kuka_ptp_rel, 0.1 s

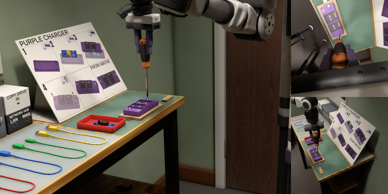R joints -58 108 76 128 67 89 -135, 593 -63 202, 0 -1 -100, 89 -45 1, 32. Torso joints 615. Camera 292 1515 518, 18 -94 -29, -98 -18 -5

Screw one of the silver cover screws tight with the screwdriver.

PTP_REL {A1 0.39, A2 -1.12, A3 0.16, A4 -0.08, A5 0.74, A6 0.64, A7 5.68}
GRIP(21.8)
